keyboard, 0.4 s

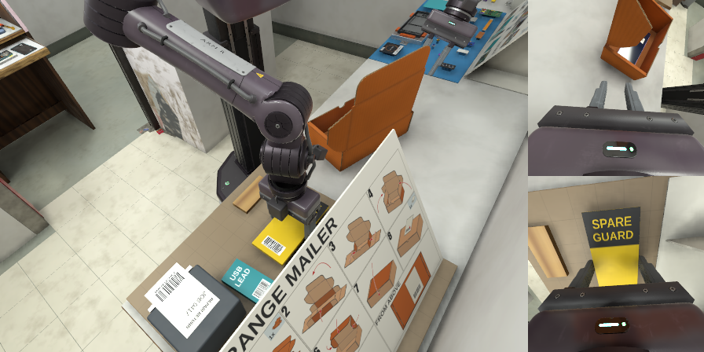R -10 587 354, 0 100 0, 77 0 -63, 79. L 353 500 734, -49 79 -36, -81 -25 54, 32. Base. Camera 627, -9 77 64, 99 11 0

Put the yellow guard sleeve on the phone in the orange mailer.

R> a4 r58 w37 e4 x2 L> x1
